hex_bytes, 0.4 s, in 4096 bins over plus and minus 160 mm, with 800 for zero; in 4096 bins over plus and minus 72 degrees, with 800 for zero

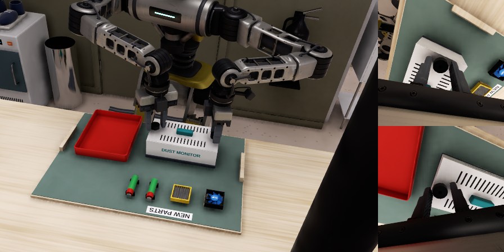R -44 674 857, 0 100 0, 91 0 41, 35. L 135 675 829, 0 100 0, 7 0 -100, 35. Camera 1614, 5 62 79, 100 -8 0

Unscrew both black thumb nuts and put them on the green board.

7F77FE8078037F9B2BAE68028047FF7F87F8B28AE8
